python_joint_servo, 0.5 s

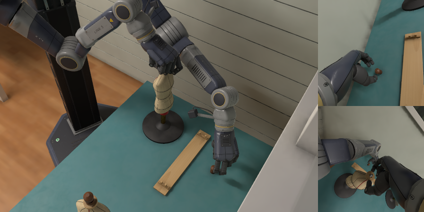R joints -57 48 8 84 -17 -95 12, 437 192 299, 1 0 -100, 86 51 1, 18, tips 16 21 107, 18 65 108, 6 44 65, -10 42 58, -22 41 52. L joints 19 55 -36 25 55 -47 -44, 692 248 59, 0 0 -100, -89 46 0, 36, tips 15 -21 125, 24 -72 125, 6 -72 125, -10 -40 66, -21 -40 60. Torso joints 606. Base. Camera 1048 -194 989, -55 33 -77, 51 86 1
right.servo_j([-0.989, 0.846, 0.137, 1.458, -0.304, -1.655, 0.205])
right.gripper.move(0.018)
right.move_thumb(0.016, 0.021, 0.107)
right.move_index(0.018, 0.065, 0.108)
right.move_middle(0.006, 0.044, 0.065)
right.move_ring(-0.010, 0.042, 0.058)
right.move_little(-0.022, 0.041, 0.052)
left.servo_j([0.333, 0.966, -0.629, 0.435, 0.966, -0.815, -0.771])
left.gripper.move(0.036)
left.move_thumb(0.015, -0.021, 0.125)
left.move_index(0.024, -0.072, 0.125)
left.move_middle(0.006, -0.072, 0.125)
left.move_ring(-0.010, -0.040, 0.066)
left.move_little(-0.021, -0.040, 0.060)
torso.move(0.606)
base.move(0.000, 0.000, 0.000)

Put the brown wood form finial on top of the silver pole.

right.servo_j([-0.988, 0.870, 0.133, 1.461, -0.307, -1.681, 0.200])
right.gripper.move(0.031)
right.move_thumb(0.015, 0.016, 0.107)
right.move_index(0.016, 0.078, 0.108)
right.move_middle(0.006, 0.044, 0.071)
right.move_ring(-0.010, 0.039, 0.062)
right.move_little(-0.022, 0.039, 0.057)
left.servo_j([0.280, 0.972, -0.586, 0.298, 1.019, -0.733, -0.880])
left.move_ring(-0.010, -0.040, 0.067)
